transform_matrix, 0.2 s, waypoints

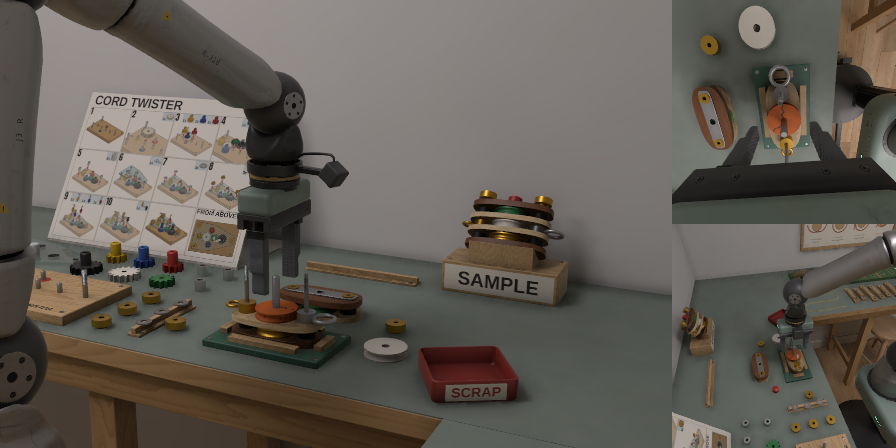R 400 -123 95, 0 0 -100, -100 -2 0, 69. Camera -512 -651 435, 87 42 -25, 44 -90 1
matrix: 0.018 -1.000 0.003 0.400 -1.000 -0.018 0.004 -0.123 -0.004 -0.003 -1.000 0.095; gripper: 0.069

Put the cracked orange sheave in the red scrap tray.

matrix: 0.018 -1.000 0.005 0.400 -1.000 -0.018 0.003 -0.123 -0.003 -0.005 -1.000 0.067
